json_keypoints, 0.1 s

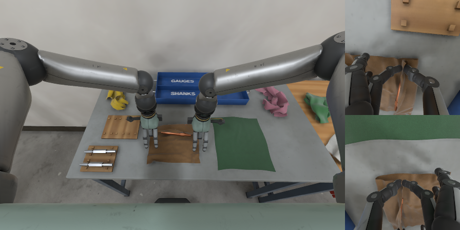R 465 -121 39, -1 -1 -100, -100 0 1, 0, tips 0 -10 145, 23 77 145, 0 5 145, -23 77 145. L 484 97 33, 0 0 -100, 100 0 0, 0, tips 0 10 144, 23 -78 145, 0 -7 144, -23 -78 145. Base. Head 0 54. Camera 129 0 669, 58 0 -81, 0 -100 0
{"right": {"points": [465.6, -120.3, 158.9, 474.8, -121.4, 38.9, 454.8, -121.4, 39.0], "thumb": [0.0, -10.3, 144.9], "index": [23.0, 76.9, 145.4], "middle": [0.0, 5.1, 145.5], "ring": [-23.0, 77.1, 144.9]}, "left": {"points": [484.2, 97.5, 153.0, 493.9, 97.3, 33.0, 473.9, 97.3, 33.0], "thumb": [0.0, 10.5, 143.9], "index": [23.0, -78.2, 145.0], "middle": [0.0, -7.1, 144.4], "ring": [-23.0, -77.6, 144.9]}, "base": [0.0, 0.0, 0.000], "head": [-0.001, 0.949]}

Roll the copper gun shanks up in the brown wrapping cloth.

{"right": {"points": [458.0, -120.6, 155.7, 466.8, -121.7, 35.6, 446.8, -121.7, 35.8], "thumb": [0.0, 4.3, 138.0], "index": [23.0, 77.9, 145.4], "middle": [0.0, -14.8, 135.3], "ring": [-23.0, 77.5, 144.7]}, "left": {"points": [477.4, 97.8, 151.3, 486.8, 97.7, 31.3, 466.8, 97.7, 31.3], "thumb": [0.0, -1.9, 138.2], "index": [23.0, -78.4, 145.0], "middle": [0.0, 9.1, 136.1], "ring": [-23.0, -77.9, 144.8]}, "base": [0.1, 0.0, 0.000], "head": [-0.003, 0.949]}
